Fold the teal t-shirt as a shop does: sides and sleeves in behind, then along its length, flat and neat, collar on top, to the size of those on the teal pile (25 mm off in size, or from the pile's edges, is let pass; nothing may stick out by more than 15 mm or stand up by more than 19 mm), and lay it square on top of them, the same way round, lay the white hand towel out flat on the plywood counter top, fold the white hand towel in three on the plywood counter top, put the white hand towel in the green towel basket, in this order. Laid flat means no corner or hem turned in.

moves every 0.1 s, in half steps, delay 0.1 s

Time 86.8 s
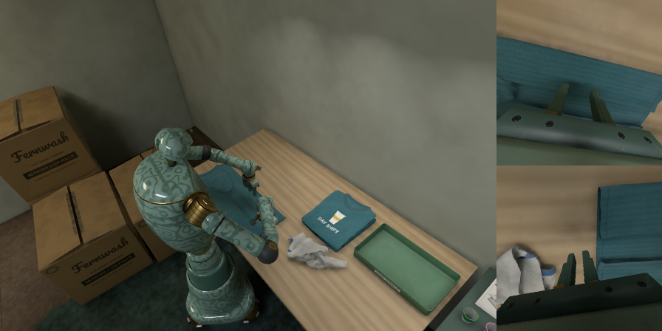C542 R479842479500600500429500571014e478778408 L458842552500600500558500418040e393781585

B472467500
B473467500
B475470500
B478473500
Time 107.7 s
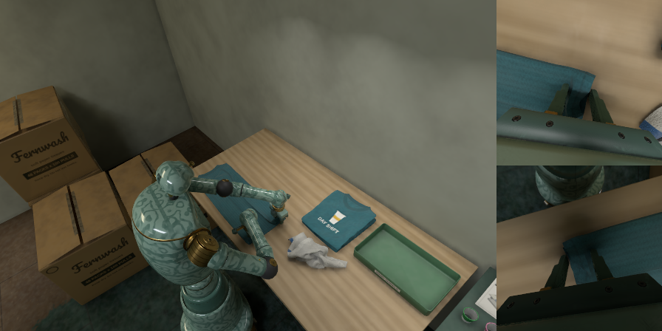C542 R453860485494600508444490582040e476807411 L493859513495600508556510418039e427785517

R496504508503500503497 L494504508503500503500
R496504508505500503500 L494504508503500503497
R494504508505500503497 L494504508505500503500
R496504508505500503497 L493504511505500503497
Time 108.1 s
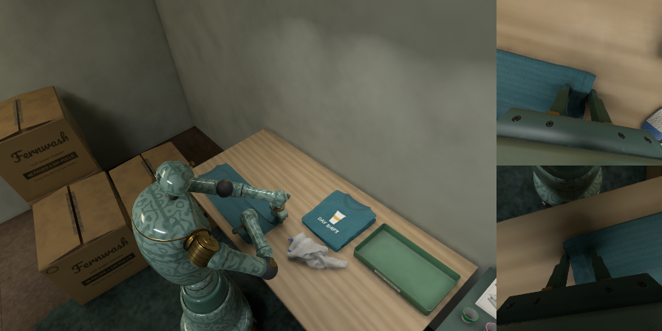C542 R453860485494599509445489583038e476808411 L493859513494599510556512418035e427785515

R495504510506498505497
R495504510506498505497 L493504511503500503497
R496506508506500505497 L495504510504500505500
R497506505503500503497 L494504508503500503497
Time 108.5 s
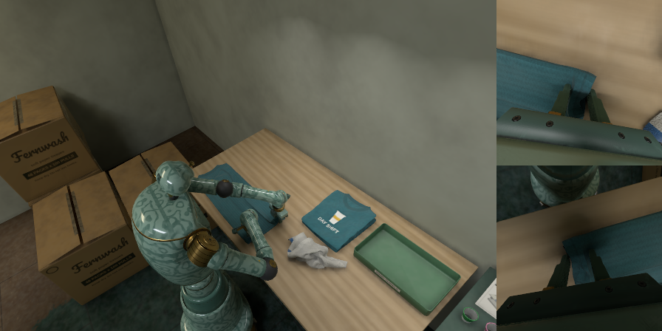C542 R453859486492599512445486582035e475808410 L492859514492599511556514418032e428783513

R497506505503498501497
R496506508503498501497 L495504506503500501497
hold
R499506503503500501497 L497504505501500502497
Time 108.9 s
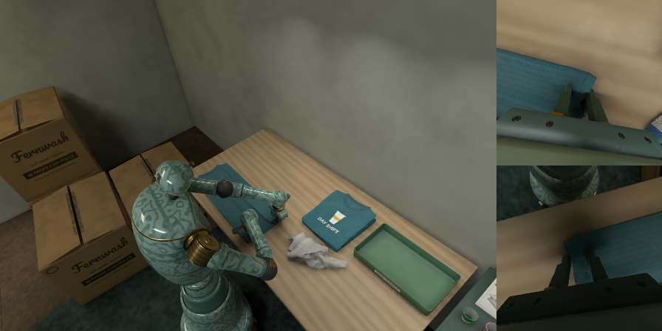C542 R453859486492599512444486582032e475808410 L492859514492599512556515418027e427784514

L497504505
R497506505501500502497
hold
R495504506503498503497
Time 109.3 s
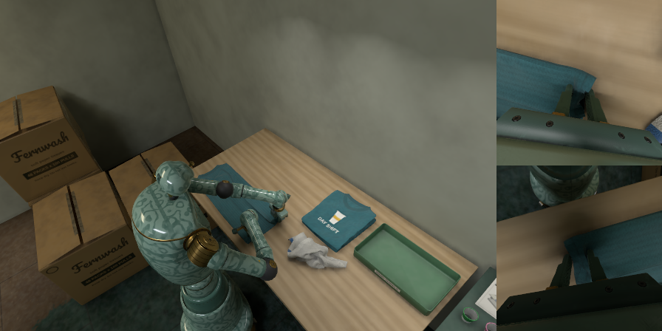C542 R453860486492599511445487582030e476808411 L492859514492599512556515418025e428783512

hold
R499504503503500501497
hold
hold
